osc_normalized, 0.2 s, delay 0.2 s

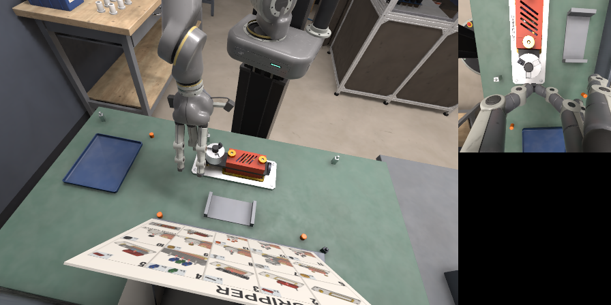R 471 3 130, 1 15 -99, 96 28 6, 2, tips 0 -15 175, 30 108 170, 0 10 177, -30 95 177. Base. Camera 817 231 641, -56 -22 -80, -47 88 9

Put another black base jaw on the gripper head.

[-0.015, 0.021, 0.005, 0.000, 0.000, 0.000, 1.00, 0.000, 0.000, 0.000, 0.000, 0.000, 0.000, 0.000, 0.000, 0.000, 0.000, 0.000, 0.000, 0.000, 0.000, 0.000]
